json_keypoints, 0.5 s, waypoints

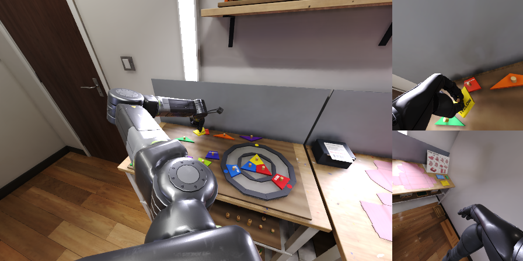R 313 -385 552, 0 0 -100, 100 0 0, 96, tips 15 -12 123, 21 106 124, 4 106 125, -13 107 122, -28 104 102. L 160 766 87, -1 5 -100, -10 -99 -5, 4, tips 15 -36 125, 23 -54 125, 6 -57 126, -10 -41 63, -21 -39 57. Base. Head 79 36. Camera 31 87 583, 12 80 -59, 98 -19 -5
{"right": {"points": [312.6, -385.0, 672.1, 255.0, -385.0, 551.9, 371.0, -385.0, 552.3], "thumb": [14.9, -12.0, 123.1], "index": [21.1, 105.6, 124.2], "middle": [3.9, 106.3, 125.3], "ring": [-12.6, 106.7, 121.6], "little": [-28.2, 104.3, 102.2]}, "left": {"points": [160.8, 760.0, 207.0, 159.0, 754.2, 86.6, 161.3, 778.4, 87.8], "thumb": [15.3, -36.1, 124.9], "index": [23.3, -54.4, 125.1], "middle": [6.1, -56.7, 126.1], "ring": [-10.1, -41.0, 63.1], "little": [-21.0, -39.3, 56.9]}, "base": [0.0, 0.0, 0.000], "head": [1.381, 0.622]}

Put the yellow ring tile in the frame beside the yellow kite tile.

{"right": {"points": [312.4, -385.0, 672.2, 254.8, -385.0, 552.0, 370.8, -385.0, 552.4]}, "left": {"points": [319.5, 646.1, 206.7, 317.6, 648.0, 86.3, 327.4, 665.4, 88.1], "thumb": [15.0, -40.1, 123.9], "index": [23.8, -53.5, 125.2], "middle": [6.3, -54.3, 125.1], "ring": [-10.2, -41.1, 63.5], "little": [-20.6, -39.3, 56.7]}, "base": [0.0, -0.1, 0.000]}
